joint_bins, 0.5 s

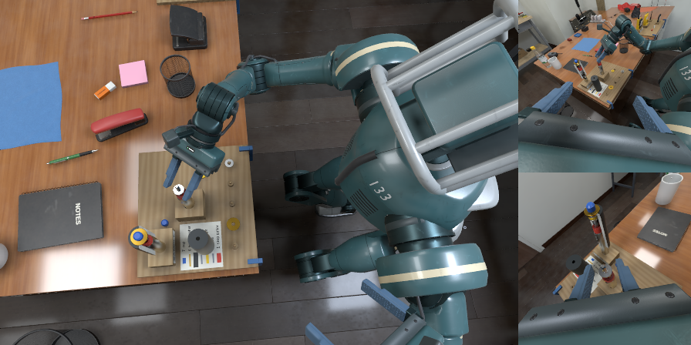R joints 56 21 -34 114 -125 89 13, 506 -26 185, 51 57 -64, 75 -66 0, 41. L joints 37 79 38 130 -48 89 -11, 247 248 378, 53 -68 -51, -85 -39 -36, 110. Torso joints 250. Base. Camera 371 208 952, -5 -31 -95, -99 13 1

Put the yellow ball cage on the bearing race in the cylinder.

108 147 144 147 141 126 117 94 128 127 128 129 127 129 128 255 129 128 128 128
